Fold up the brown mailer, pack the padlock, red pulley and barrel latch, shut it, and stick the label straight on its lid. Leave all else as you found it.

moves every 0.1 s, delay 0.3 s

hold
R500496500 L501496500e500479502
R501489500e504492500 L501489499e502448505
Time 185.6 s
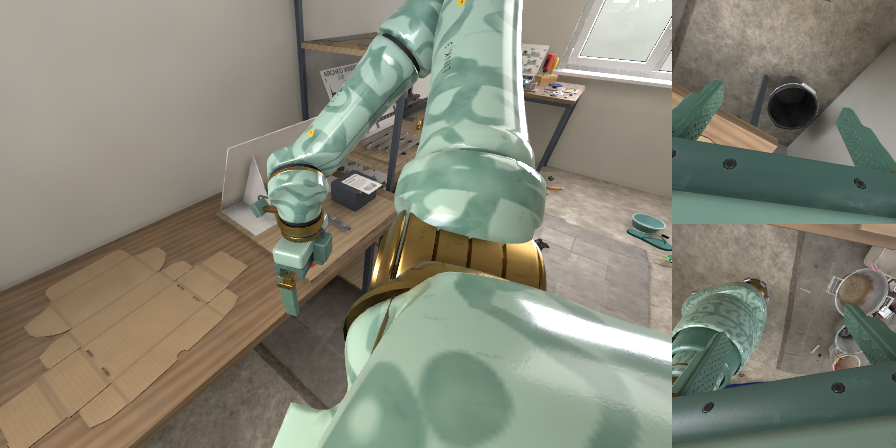C538 R487602337500600500531500595110e538497350 L440608253500600501469501405110e408550188 E428538

R501482500e505487501 L500481499e507431506
R501481499e504486502 L500480500e511435507
R501486499e502489503 L499485500e511449507
R499494500e500495503 Le509465507
hold
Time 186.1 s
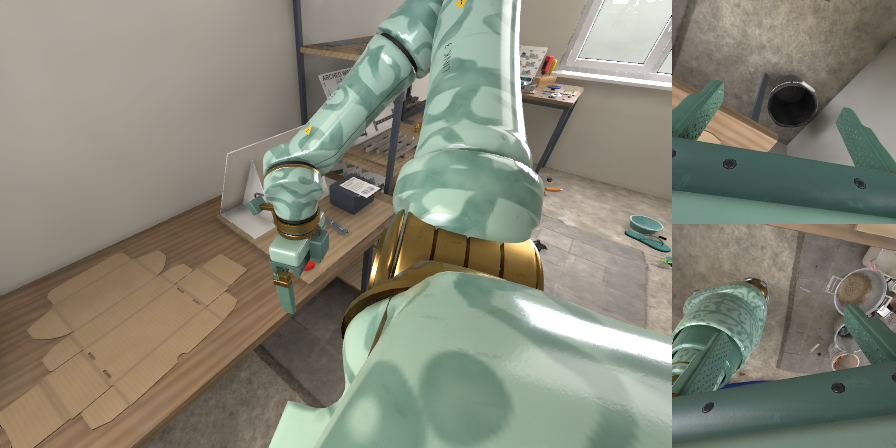C538 R485601338499600500531500595110e538498350 L438608254499600501469501405110e407537190 E428538

R500500500
hold
hold
hold
L499499501501500500500
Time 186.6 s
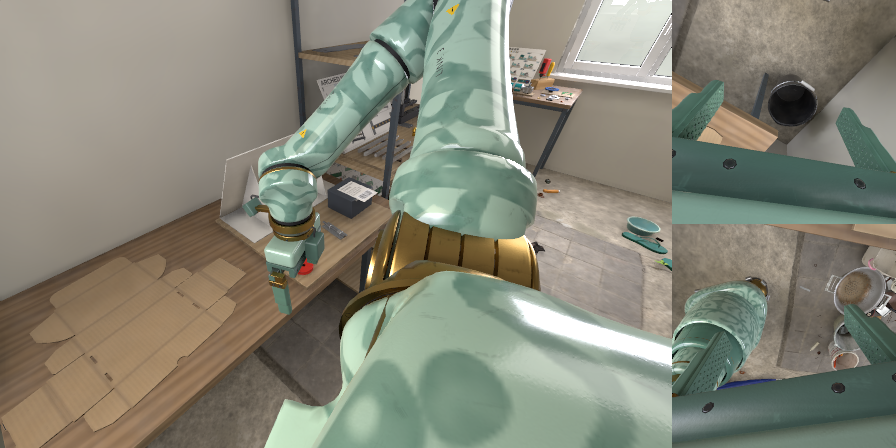C538 R484602338500600500531500595110e537499352 L436609254500600501469501405110e410525193 E428538

L497499503502502501500
L494499506504504502500e500497498
L491498510507506503500e500497497
L488497514509508504500e499499495
L485496516511510505500e498500492
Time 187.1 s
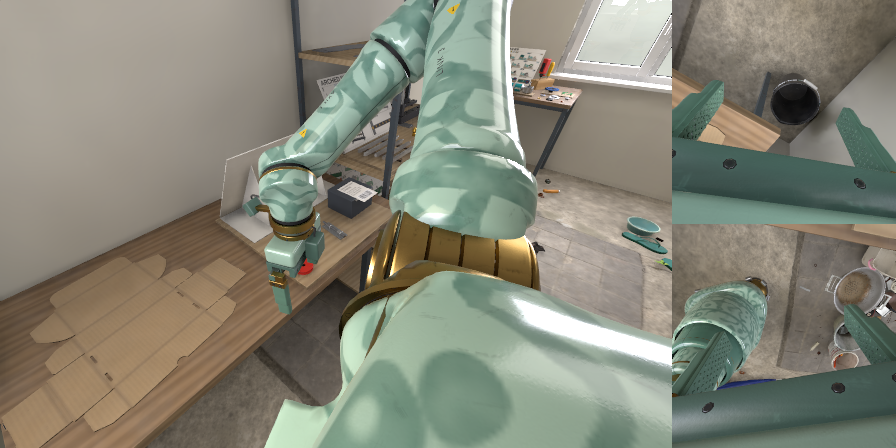C538 R484602338500600500531500595110e537499352 L436608255499600503467502406110e410525193 E428538

L482494519513513507500e498499491
L480491522515516509500e498499490
L479488524516519511500e498499489
L477484525517521513500e497500485
L477480526518524516500e497501484
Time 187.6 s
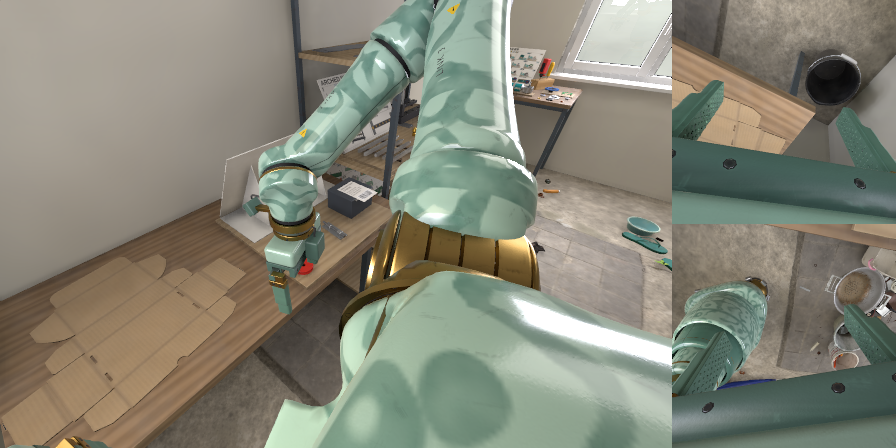C538 R484602338500600500531500595110e537499352 L428606264492597523449516416110e409524190 E428538

L479476526519526519500e498499485
L481471525519529522500e498498482
L484468522519531526500e498500481
L487465518518532529500e498501479
L493465514517534532500e498503478
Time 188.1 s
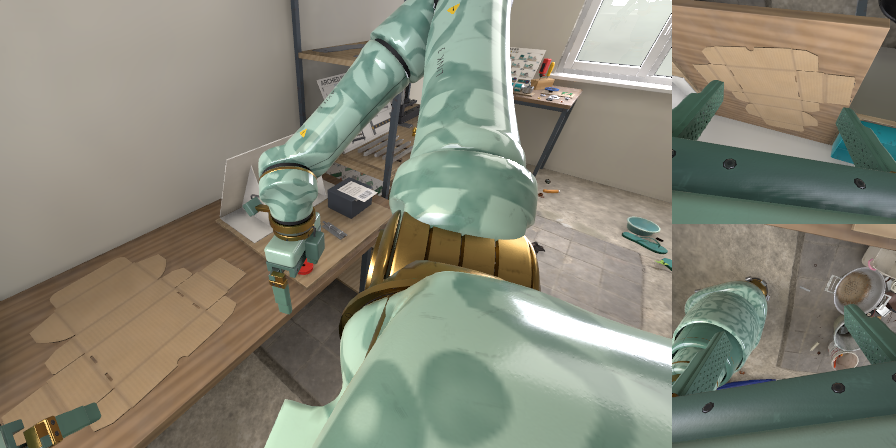C538 R484602338500600500531500595110e537499351 L416596278484580557414517452110e408524183 E428538

L498466509516535535500e499501478
L504469502514535537500
L509473496513535539500
L512478491512536541500
L514486484510536543500
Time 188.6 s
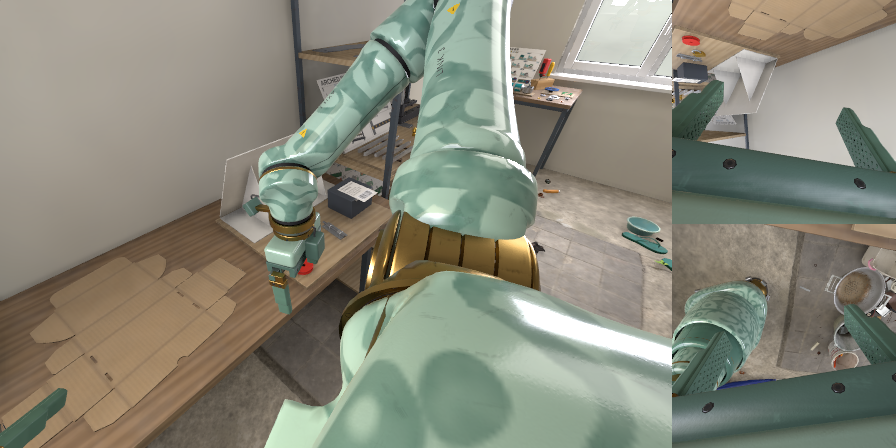C538 R484602338500600500531500595110e537499351 L412578285492550586406467510110e407523173 E428538

L516494478508536544500
L516502473506536544500
L514510468505536544500e503504480
L510517463503536543500e504505478
L505522460501534541500e504504481
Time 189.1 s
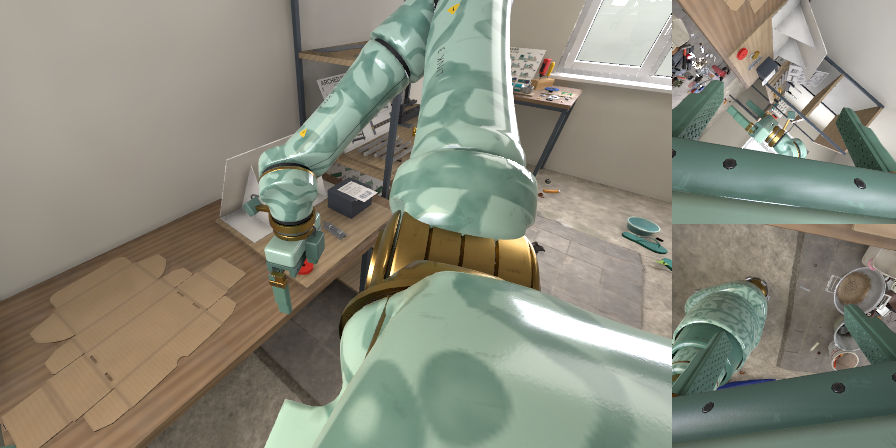C538 R484602338500600500531500595110e537499351 L419570277519538591477412542110e408524161 E428538

Re501500499 L500525457499533539500e505501482
L495530455496533537500e505503483
L489529454495531534500e506501483
L485530453493530532500e505502486
L482527454491528529500e505502486
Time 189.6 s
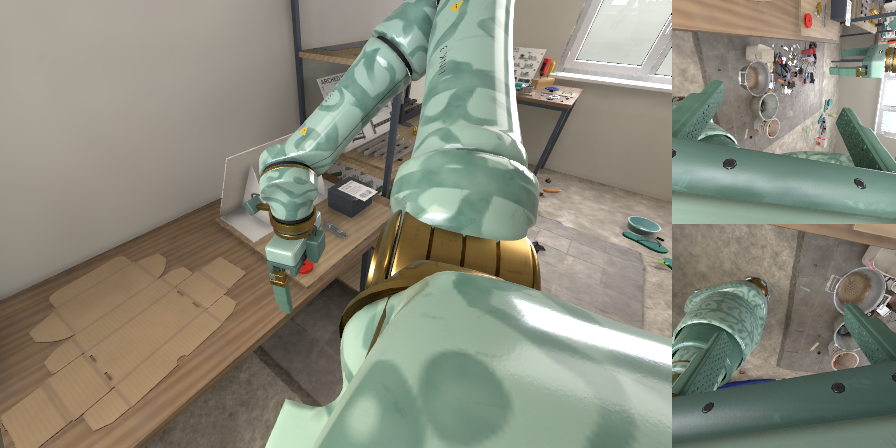C538 R484601338500600500531500595110e537499351 L422581256536558573567429524110e410525150 E428538

L479524456490525526500e505502487
L477520457490523523500e505501489
L478517460490520520500e505500490
L479514463489518518500e504501492
L480511467490516515500e504500492
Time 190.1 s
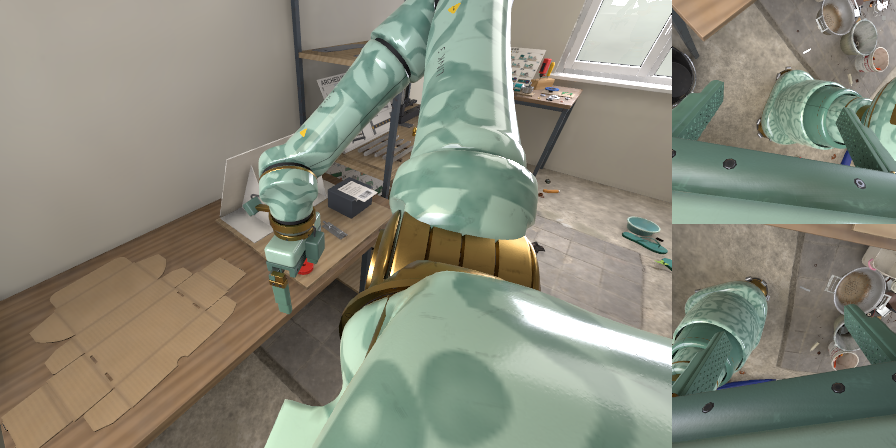C538 R484602338500600500531500595110e537499351 L413596232527585546596477486110e413527141 E428538

L482509471491513512500e503500495
L485506476492510510500e503501494
L488504481493508508500e502501496
L491502486495506506500e501500499
L494501490496503504500e501498499
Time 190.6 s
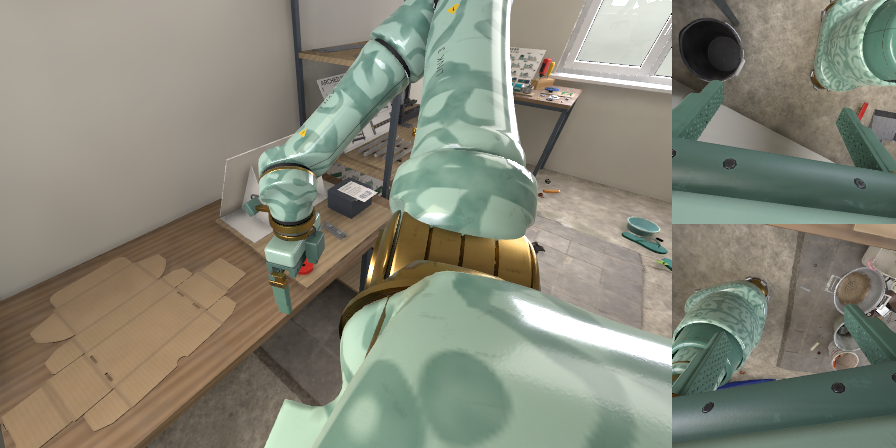C538 R484602338500600500531500595110e537499352 L402603214512596524592499460110e416528135 E428538

Le500501500
hold
L500500500500501500500
hold
hold
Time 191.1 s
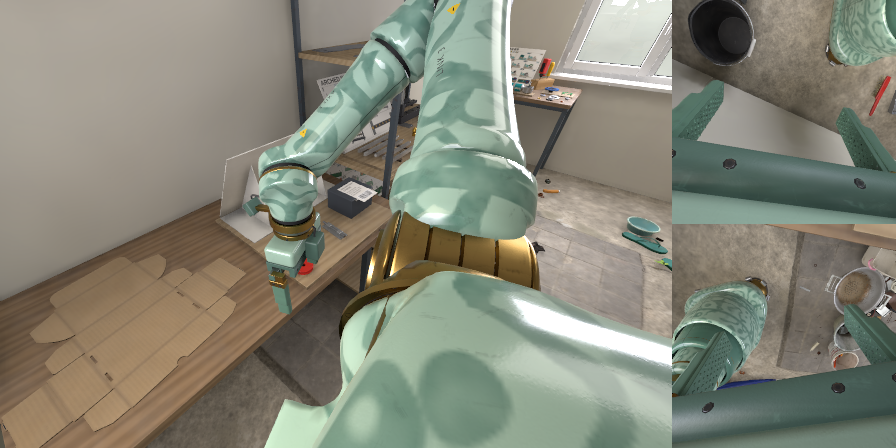C538 R484602338500600500531500595110e537499351 L398604208505598516589503454110e417528134 E428538

R483500489499513499493
R465500478497526499487
R457501473496531499500e462525519
R458501473496531499493e455515510
R458501472496532499500e452507503
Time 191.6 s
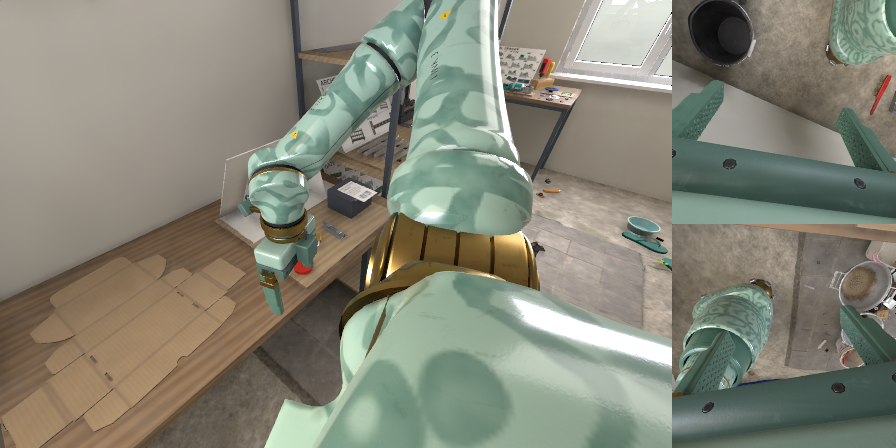C538 R479602335500600499543500590097e534501353 L398604208505599516588503453110e416528134 E428538

R457501472495532499493e452503497
R457501473495531499500e453502493
R457500473495531500494
R457500472496531500500
R456501472496532500493
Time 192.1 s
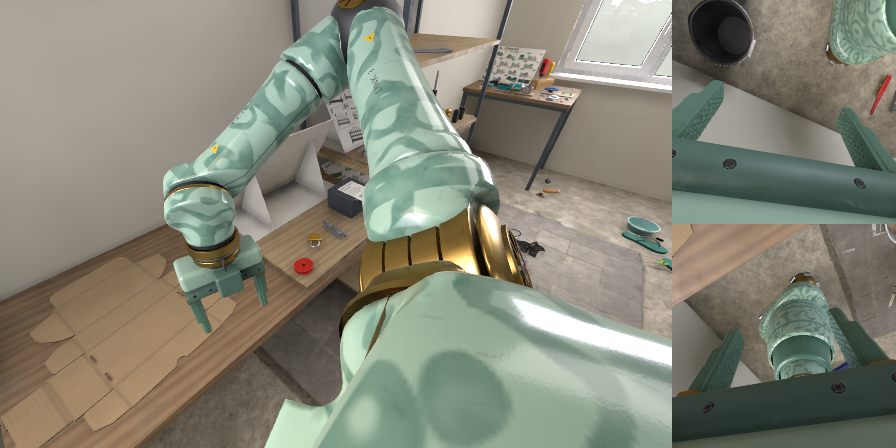C538 R457603321501600492586504552083e510508357 L398604208505599516588503453110e417528134 E428538

R455501472496532500500
R459500475496529500500
R475500484497518500500
R490499493498507501500 L501499500
R499499499499502501500
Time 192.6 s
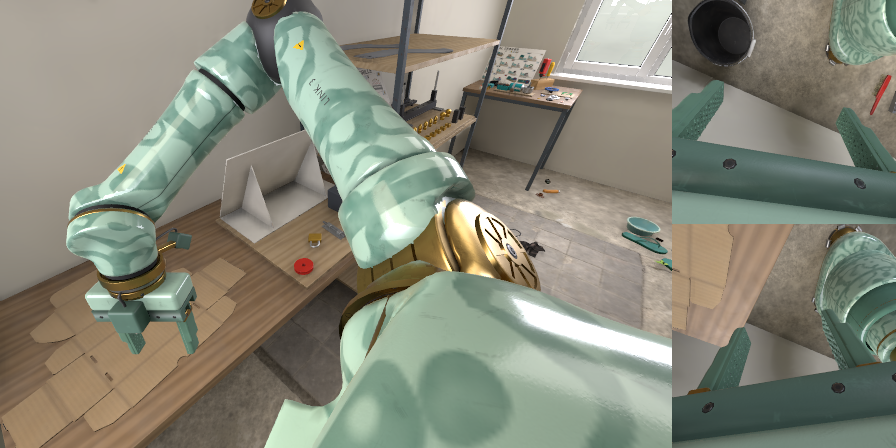C538 R434603306496599485600503497070e487509350 L398604208505599516588503453110e417528134 E428538

hold
hold
hold
B502497497
B506493492
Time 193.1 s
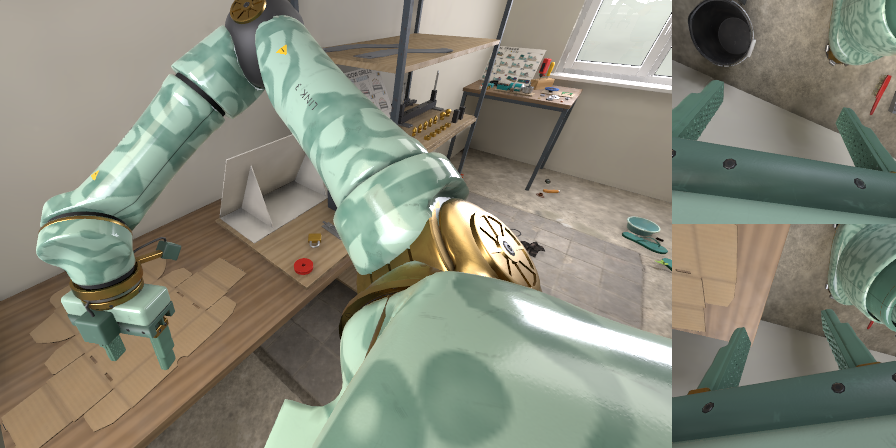C538 R430603303494598483599503485070e482509347 L398604208505598516588503453110e417528134 E428538

B510488487
B514482482
B518478477
B521475474
B522472471
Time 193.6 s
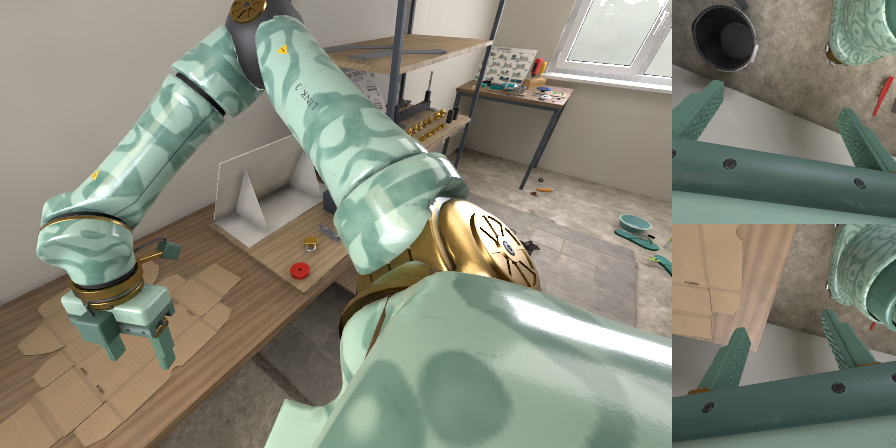C538 R430603303494598484599503485070e482509346 L398604209505598517588503453110e418528132 E428538

B524470469
B524469468
B524469468
B523470469
B522473472
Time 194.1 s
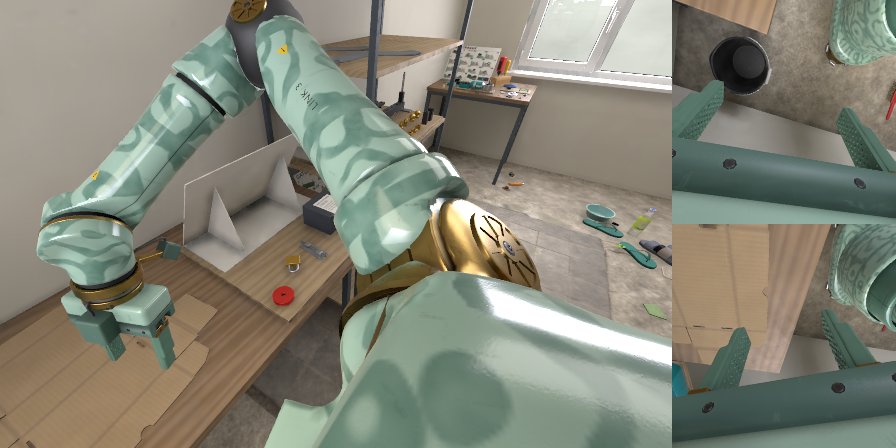C538 R429603303494598484599503485070e481509345 L398604209506598516588503453110e419528131 E428538

B520476475
B517479478
B513483482
B509489488
B505494494
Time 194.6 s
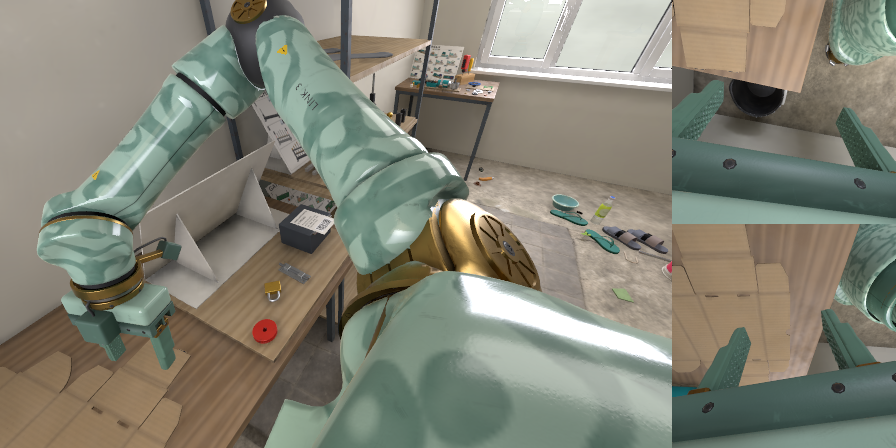C538 R430603303494598483599503485070e482509345 L398604208506599516588503453110e418528131 E428538

hold
hold
hold
hold
hold
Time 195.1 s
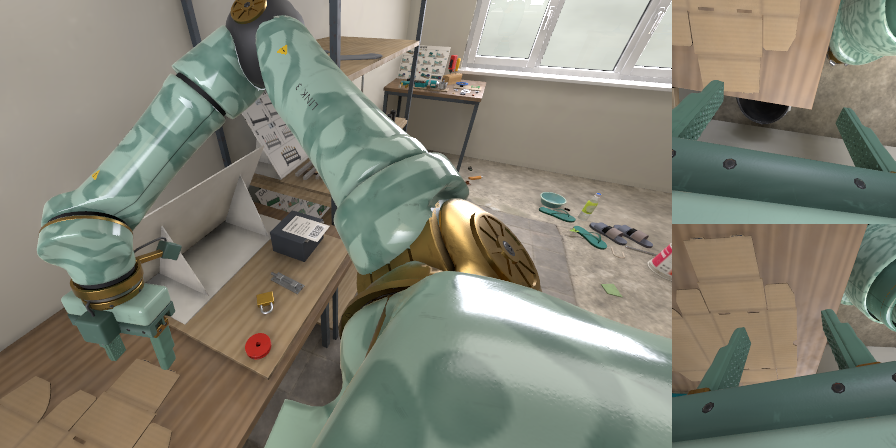C538 R430603303494598483599503485070e482509347 L398604209506598516588503453110e417528134 E428538

hold
hold
E507502
E528507
E560515
E595524
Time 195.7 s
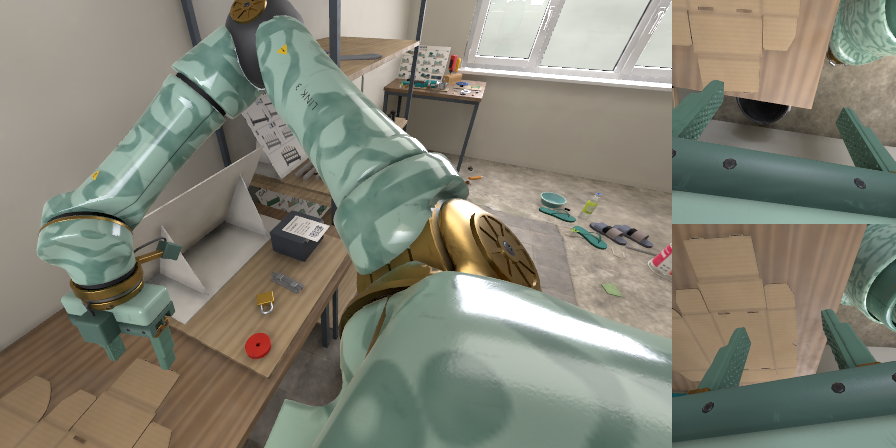C538 R430603303494598484599503485070e482509347 L398604209506598516588503453110e417528134 E428538

E623531
E641536
E646537
E638535
E617530
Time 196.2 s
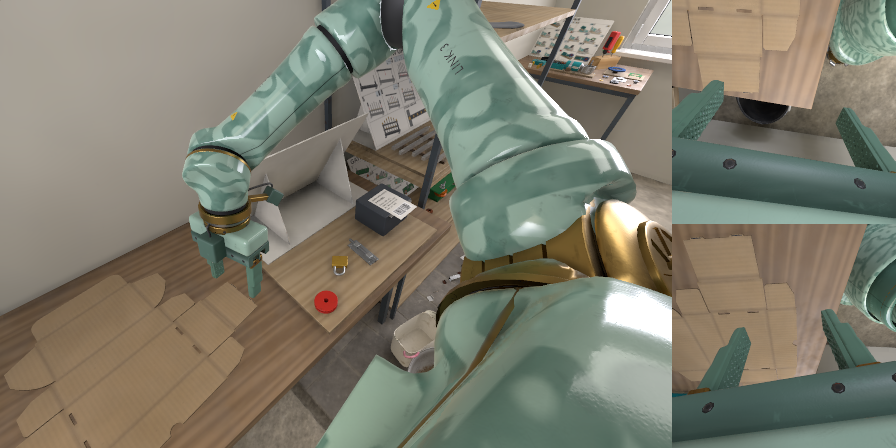C544 R465601327488598487585503447070e531507346 L398602253512598513562503422110e385526177 E452544

E586522
hold
hold
hold
hold
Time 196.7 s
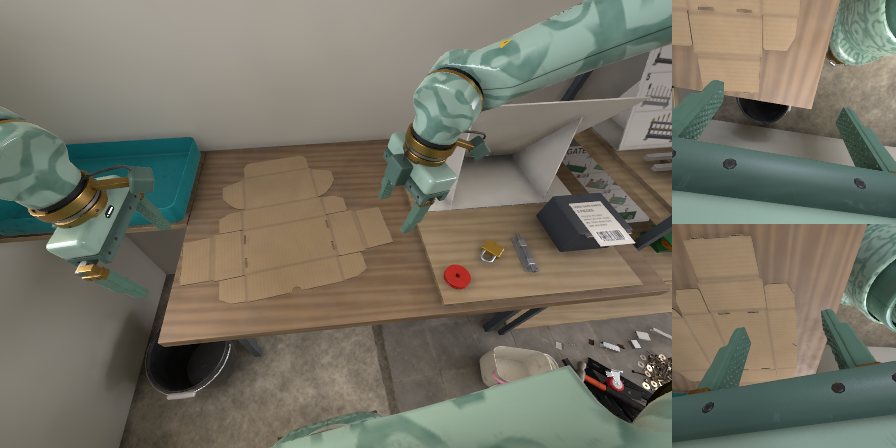C553 R529598332483598497536503407070e594504308 L432599312517598503503503400110e376523260 E489554

hold
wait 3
R502499501500501500500
R505497503501503501500
R509494505502505501500
R513491507502507502500
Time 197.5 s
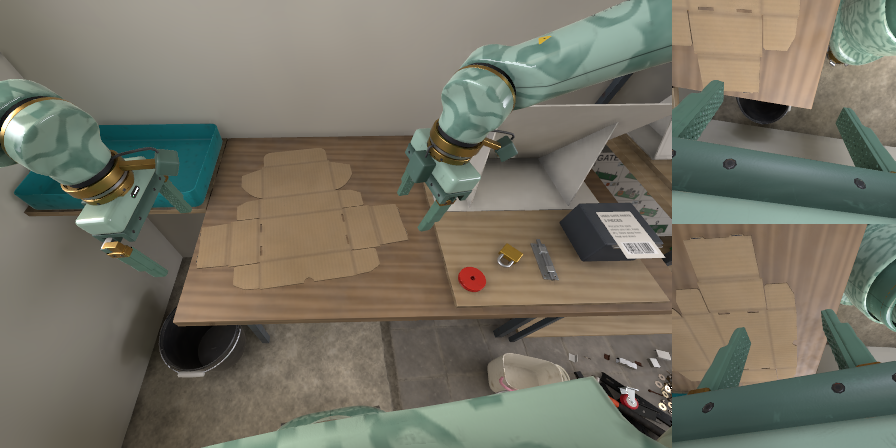C554 R534598331483598498532503405070e597504304 L435599316517598503498503400110e377523266 E491554

R517489509503509503500
R521487511503511504500
R524486512503514505500
R526484512504516507500e527500475
R528484510504517508500e529501471
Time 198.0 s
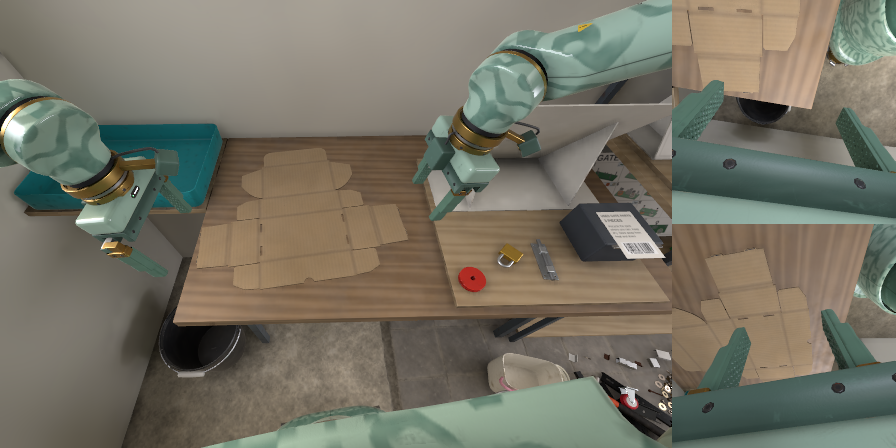C554 R541594335479598504519508402070e603503299 L435599316517598503498503400110e377523266 E491554

R528483508504518510500e531507468
R526484507504518512500e533514466
R524485506503519514500e532521465
R519486504503519517500e530526464
R513488502502519520500e528536465
